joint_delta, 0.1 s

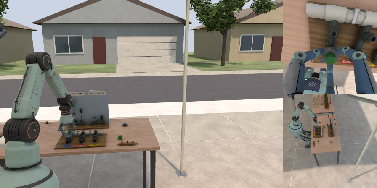R joints 12 17 119 4 33 95, 381 -83 66, -1 0 -100, -33 -94 0, 42, tips 0 -28 146, 26 14 147, -25 15 146. Torso joints 160. Base. Camera -1051 -534 685, 97 -4 -23, -4 -100 -1

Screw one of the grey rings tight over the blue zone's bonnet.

R500501498503501758485t500513495i485490494m514491494 B500500500
